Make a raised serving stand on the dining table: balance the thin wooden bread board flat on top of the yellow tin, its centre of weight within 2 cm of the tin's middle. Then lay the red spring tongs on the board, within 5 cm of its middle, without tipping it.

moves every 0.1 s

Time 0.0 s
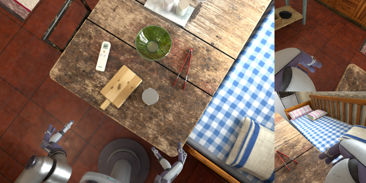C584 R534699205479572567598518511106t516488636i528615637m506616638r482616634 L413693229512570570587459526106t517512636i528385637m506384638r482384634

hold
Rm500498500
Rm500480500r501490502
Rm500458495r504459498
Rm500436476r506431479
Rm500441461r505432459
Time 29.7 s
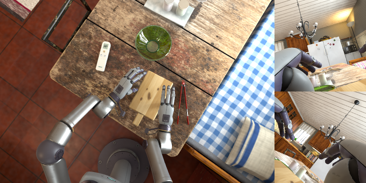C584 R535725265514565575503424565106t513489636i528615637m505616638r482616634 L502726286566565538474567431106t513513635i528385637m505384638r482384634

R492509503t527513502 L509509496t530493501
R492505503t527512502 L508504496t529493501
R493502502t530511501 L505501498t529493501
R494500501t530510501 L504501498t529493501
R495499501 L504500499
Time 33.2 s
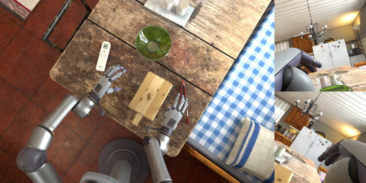C584 R550730257530570564541430558092t517498636i527605638m506607638r483607634 L476719287569561539479568430106t517513636i528385637m506384638r482384634

R516510493498516509500i499492499m500495500r501490500 L468488490
R516511493498516509500m500495500r500496500 L469488489499500501500
R515511493498515510500t500502498i500497500m500496500r500497500 L470489489
R515511494498515510500t500503500i500495500m500495500 L474490490
R515512494498515511500t500501500i500499500m500499500r500500499 L480492492499500501500
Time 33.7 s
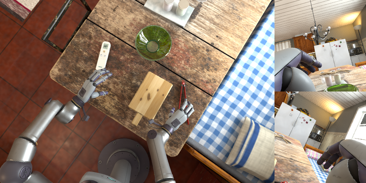C584 R559737253533579552569442544077t517504637i527596638m505598638r484599634 L459712281568562539479567429106t517513636i528385637m505384638r482384634

R513512495498514511500t500502500i500501500m500499500r500499500 L488495495
R513513495499514511500m500501500r500499500 L493497497
R512514496499513512500
R511513497499513513500
R510513498500512513500
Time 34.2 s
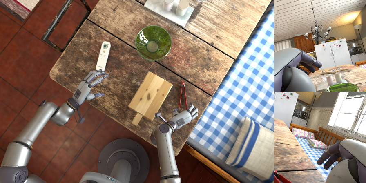C584 R565744250527587542589461524075t517506637i527597638m505598638r484598634 L455711280568563538479567428106t517513636i528385637m505384638r482384634

R509514498500512513500
R507514500500511514500
R505513501500510514500
R504511501501508512500
R503508501501506509500
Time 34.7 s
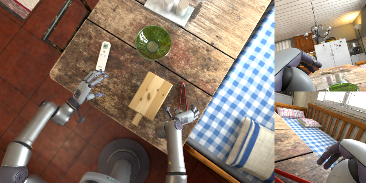C584 R568751250512592538599485505075t517506637i527597638m505598638r484598634 L455711280568563538479567428106t517513636i528385637m505384638r482384634

R501506501500504506500
R500503501500502504500
hold
hold
R500500500
hold
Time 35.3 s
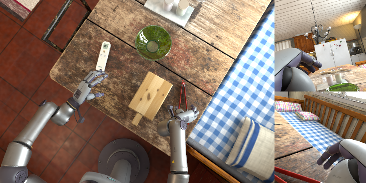C584 R568753250508592537600491501075t517506637i527597638m505598638r484598634 L455711280568563538479567428106t517513636i528385637m506384638r482384634

R500502501t500504500i500496500m500496500r500496500
R501507503500501500500t500507500m500498500
R502513505t500501500i500498500m500499500r500499500
R502519506499501500500t500504500i500497500m500498500r500499500
R502521506499501500500t499499500i500499500
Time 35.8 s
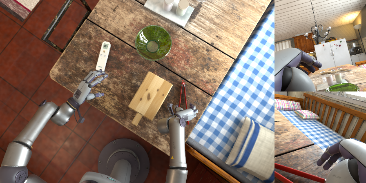C584 R569758252508593536600491500068t517510637i526593638m505595638r484595634 L455711280568563538479567428106t517513636i528385637m506384638r482384634

R501520505
R501516503
R500511502
R500506501
hold
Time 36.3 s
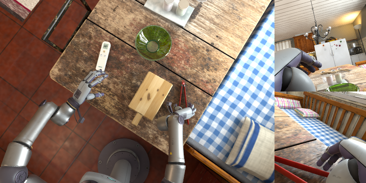C584 R569766254508593536600491499067t516510637i526592638m505594638r484594634 L455711280568563538479567428106t517513636i528385637m505384638r482384634

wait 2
Rt500504500i500495500m500496500r500496500
Rm500495500r500495500
Rt500504500i500495500m500495500r500495500
Rt500504500i500495500m500495500r500495500
Rt500504500i500495500m500495500r500495500
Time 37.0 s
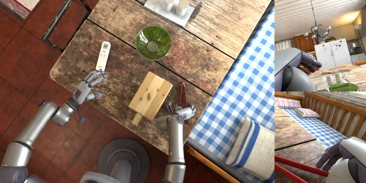C584 R569766254508593536600491499057t516514637i526587638m506588638r485588634 L455711280568563538479567428106t517513636i528385637m506384638r482384634

Rt500504500i500495500m500495500r500495500
Rt500504500i500495500m500495500r500501500
Rt500504500i500495500m500495500r500502500
Rt500504500i500495500m500498500
Rt500504500i500501500m500501500
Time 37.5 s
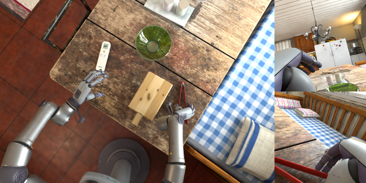C584 R569766254508593536600491499046t517519637i525580638m506582638r485588634 L455711280568563538479567428106t517513636i528385637m505384638r482384634

Rt501510498i500495499m500497499r500498500
Rt502523495i499487497m500492498r500496499
Rt503534490i498479494m500488496r500494499
Rt502527492r500495499
Rt501520493i499482495m500491498r500495500
